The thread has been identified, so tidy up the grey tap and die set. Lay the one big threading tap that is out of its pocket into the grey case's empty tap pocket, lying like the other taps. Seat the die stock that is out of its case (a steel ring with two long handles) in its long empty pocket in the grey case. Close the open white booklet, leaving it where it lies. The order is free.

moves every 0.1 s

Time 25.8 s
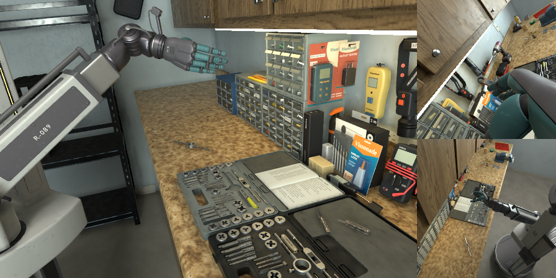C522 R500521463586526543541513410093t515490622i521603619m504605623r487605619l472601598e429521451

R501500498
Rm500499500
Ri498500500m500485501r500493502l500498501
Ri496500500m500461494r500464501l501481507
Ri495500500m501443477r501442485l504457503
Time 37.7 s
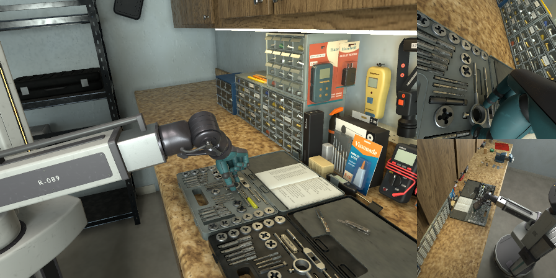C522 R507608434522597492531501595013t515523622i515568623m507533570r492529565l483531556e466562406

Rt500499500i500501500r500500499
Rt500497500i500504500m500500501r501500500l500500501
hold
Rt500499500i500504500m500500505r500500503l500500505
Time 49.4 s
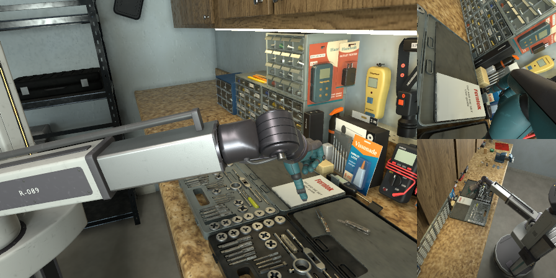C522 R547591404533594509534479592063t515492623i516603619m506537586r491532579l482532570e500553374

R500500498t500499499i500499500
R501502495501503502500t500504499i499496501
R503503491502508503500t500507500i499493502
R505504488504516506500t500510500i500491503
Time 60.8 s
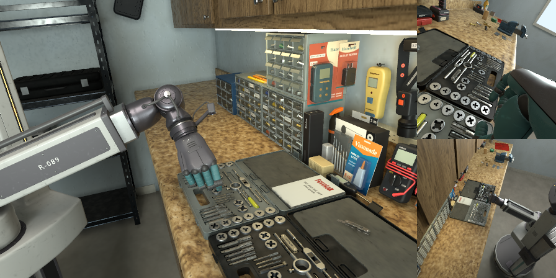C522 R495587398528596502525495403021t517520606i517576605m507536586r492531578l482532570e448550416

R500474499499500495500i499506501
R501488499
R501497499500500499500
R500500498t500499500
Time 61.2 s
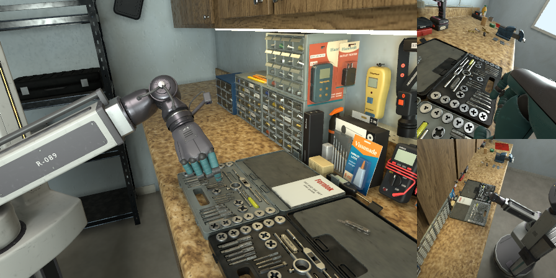C522 R495583399531595501525493403027t516516607i516580606m507536586r492531578l482532570e447546416

hold
hold
hold
hold
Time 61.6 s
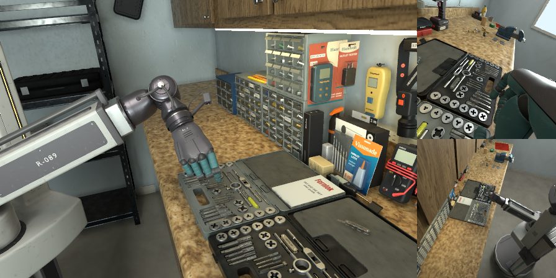C522 R495583398531595501525493403027t516516607i516580606m507536586r492531578l482532570e446546416

hold
hold
hold
hold
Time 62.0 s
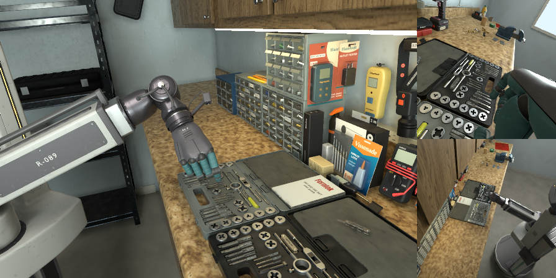C522 R495583398531595501525493403027t516516607i516580606m507536586r492531578l482532570e446546416

done
